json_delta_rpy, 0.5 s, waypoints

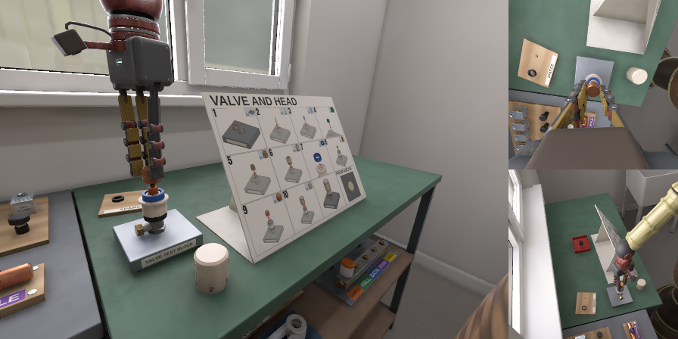R 553 -202 930, -1 0 -100, -98 19 1, 26. Base. Camera 241 48 1046, 42 -85 -31, -89 -45 4

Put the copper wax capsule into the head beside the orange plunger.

{"arm": {"position": {"x": 0.4, "y": 0.0, "z": -10.0}, "rotation": {"roll": 0.0, "pitch": -0.1, "yaw": -0.1}, "grip": 0.12}, "base": {"forward": 0.0, "left": -0.1, "turn_left": 0.0}}
